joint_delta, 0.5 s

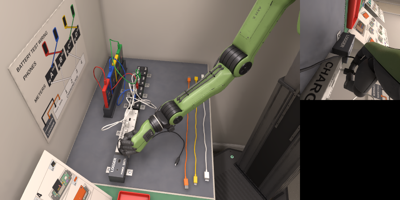R joints 15 1 52 4 -73, 631 -205 61, 70 -58 -42, 65 76 2, 1, tips 18 35 106, 19 56 109, 7 45 62, -10 43 56. Torso joints 894. Base. Camera 775 288 824, -33 -60 -73, -88 48 0

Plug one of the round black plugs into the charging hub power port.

R502501483526510499t501510495i502490494m500500500r500500500 B500500500
